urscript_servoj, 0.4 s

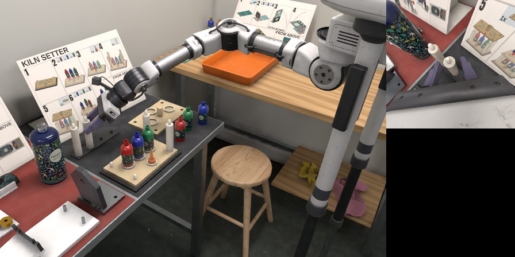R joints 0 94 -106 81 -114 30 40, 780 520 893, 38 66 -65, 87 -49 0, 46. Torso joints 634. Camera -136 999 1564, 56 -60 -57, -72 -69 3
servoj([-0.0054, 1.6430, -1.8586, 1.4127, -1.9810, 0.5195, 0.6902])
rq_move(148)
set_torso([0.634])

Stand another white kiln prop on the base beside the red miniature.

servoj([-0.0103, 1.6359, -1.8607, 1.4052, -1.9894, 0.5164, 0.6930])
rq_move(241)
